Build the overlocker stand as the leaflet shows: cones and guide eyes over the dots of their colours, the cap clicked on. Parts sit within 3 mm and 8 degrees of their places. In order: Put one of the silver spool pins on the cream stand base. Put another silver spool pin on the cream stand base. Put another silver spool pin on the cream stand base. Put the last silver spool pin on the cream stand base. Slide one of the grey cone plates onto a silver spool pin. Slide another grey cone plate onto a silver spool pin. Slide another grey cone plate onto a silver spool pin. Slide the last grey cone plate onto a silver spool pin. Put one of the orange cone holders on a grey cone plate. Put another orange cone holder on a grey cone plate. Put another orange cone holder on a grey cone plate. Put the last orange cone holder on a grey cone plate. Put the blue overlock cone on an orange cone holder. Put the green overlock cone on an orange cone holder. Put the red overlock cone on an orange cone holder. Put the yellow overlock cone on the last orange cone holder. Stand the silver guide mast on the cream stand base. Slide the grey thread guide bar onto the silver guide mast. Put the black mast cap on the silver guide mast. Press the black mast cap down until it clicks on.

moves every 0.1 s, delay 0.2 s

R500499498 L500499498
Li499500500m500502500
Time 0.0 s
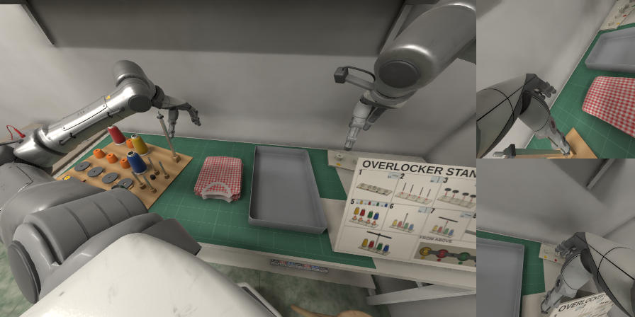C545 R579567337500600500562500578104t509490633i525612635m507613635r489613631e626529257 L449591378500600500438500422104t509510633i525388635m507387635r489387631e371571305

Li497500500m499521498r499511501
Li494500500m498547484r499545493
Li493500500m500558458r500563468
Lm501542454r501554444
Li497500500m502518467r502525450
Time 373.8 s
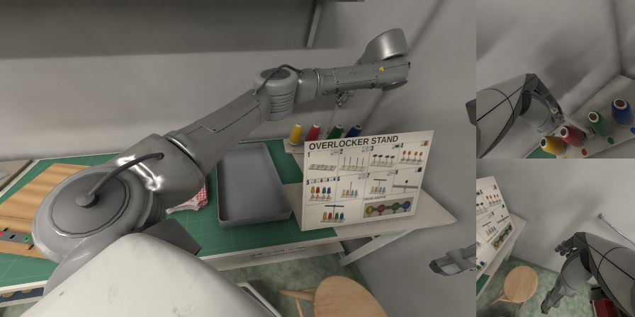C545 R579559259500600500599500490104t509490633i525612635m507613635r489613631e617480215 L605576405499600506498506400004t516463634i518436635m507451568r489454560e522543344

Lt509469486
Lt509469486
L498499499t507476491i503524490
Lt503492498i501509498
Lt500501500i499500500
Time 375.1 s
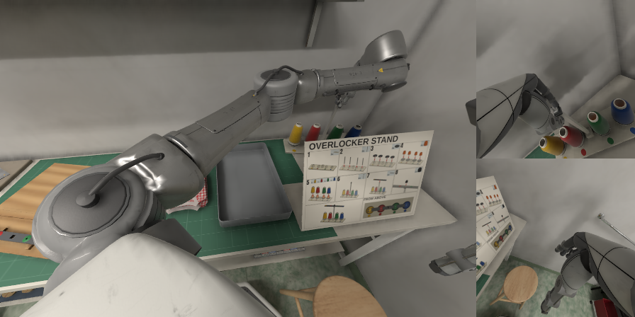C545 R579559259500600500599500490104t509490633i525612635m507613635r489613631e617480215 L605576405499600506498506400012t515469634i517429635m507452571r489455563e522543344

Lm500499504r500500505
Li500501500m500500502
Lm500500502r500500502
L498498499m500500502
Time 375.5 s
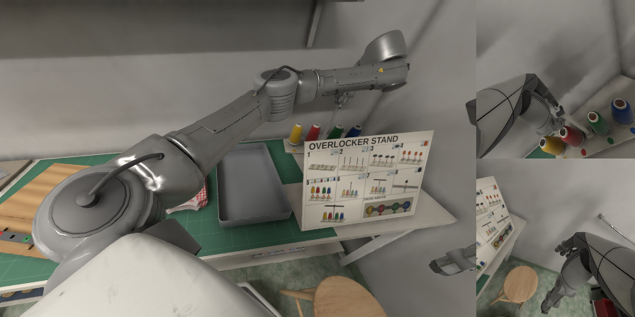C545 R579559259500600500599500490104t509490633i525612635m507613635r489613631e617480215 L605576405499600506498506400014t515470634i516428635m507453577r489456570e522543344

L498490499m500500502
L498481499
L497474498
L494474497
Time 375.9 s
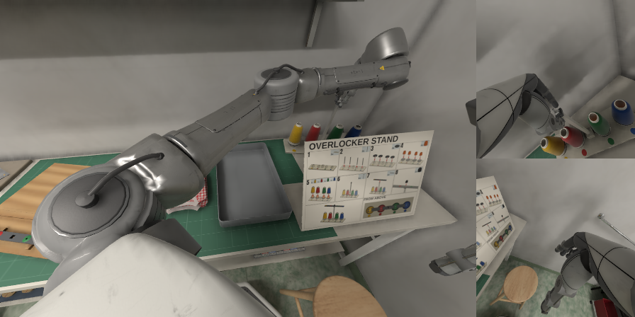C545 R579559259500600500599500490104t509490633i525612635m507613635r489613631e617480215 L605573405499600506498506400013t515470634i516429635m507454579r489457571e523541343

L486484496499502500500
L476497494499505500500
L464511493500509500500e445513537
L456520490500513499500
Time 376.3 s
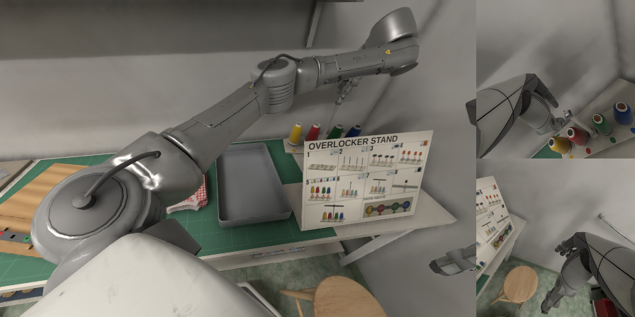C545 R579560259500600500599500490104t509490633i525612635m507613635r489613631e617480215 L600566404499600505495505400013t515470634i516429635m507454579r489457571e516539348

L450526488499515500500
L449527487499516500500
L449527487499517501500
L450528487498517501500e434517514
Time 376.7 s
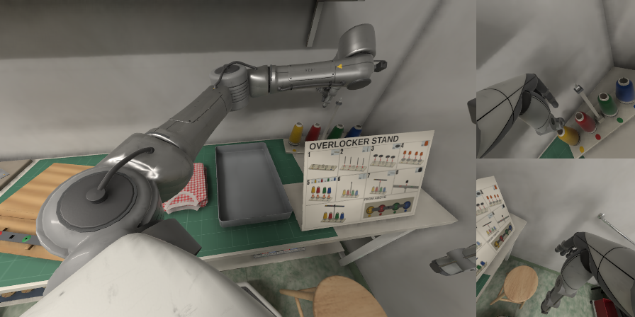C545 R579559259500600500599500490104t509490633i525612635m507613635r489613631e617480215 L582575399502600507475507403013t515470634i516429635m507454579r489457571e488547362

L450528487498516501500e436513508
L450529487499516500500
L451531487499516500500
L453532487499515500500
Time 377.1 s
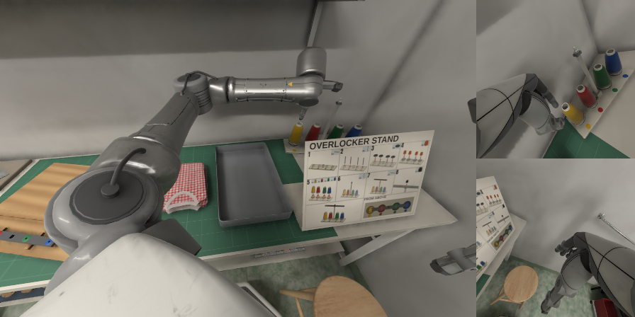C545 R579559259500600500599500490104t509490633i525612635m507613635r489613631e617480215 L562587394502600506453506412013t515470634i516429635m507454579r489457571e460553366

L458533488499513501500
L464533490499511501500
L476528493499507500500
L486521495
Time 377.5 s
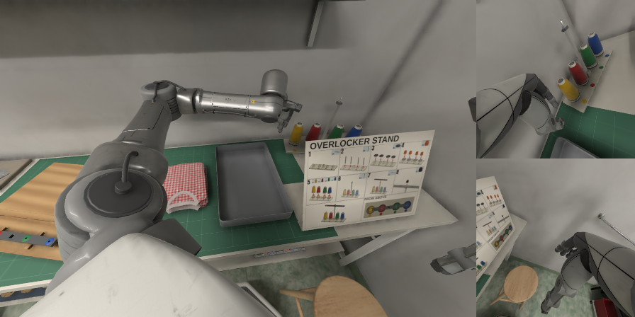C545 R579559259500600500599500490104t509490633i525612635m507613635r489613631e618480215 L545600390503600505437506422013t515470634i516429635m507454579r489457571e438558363

L495511497
L499504498
hold
hold
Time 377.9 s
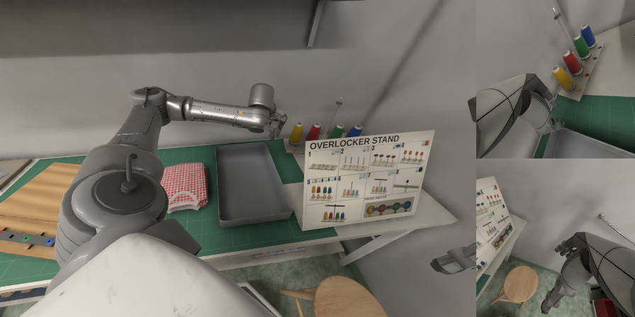C545 R579559259500600500599500490104t509490633i525612635m507613635r489613631e618480215 L542606389504600505435506424013t515470634i516429635m507454579r489457571e433560361

hold
hold
hold
L502498499
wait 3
